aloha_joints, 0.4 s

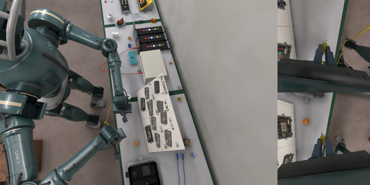R joints 100 62 -110 112 83 -79 103, 435 -309 158, 8 -10 -99, -80 -60 -1, 11. L joints 77 -7 -96 67 80 -73 -8, 443 -141 77, 2 -14 -99, -99 -11 -1, 10. Torso joints 429. Base. Camera 526 -312 948, 1 35 -94, 100 7 3
[1.336, -0.128, -1.669, 1.170, 1.392, -1.278, -0.138, 0.09, 1.745, 1.090, -1.916, 1.951, 1.445, -1.387, 1.799, 0.10, 0.429, 0.000, 0.000, 0.000]

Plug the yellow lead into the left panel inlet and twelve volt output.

[1.501, -0.117, -1.559, 1.253, 1.485, -1.432, 0.068, 0.00, 1.864, 1.151, -1.859, 1.945, 1.543, -1.517, 1.632, 0.00, 0.429, 0.000, 0.000, 0.000]
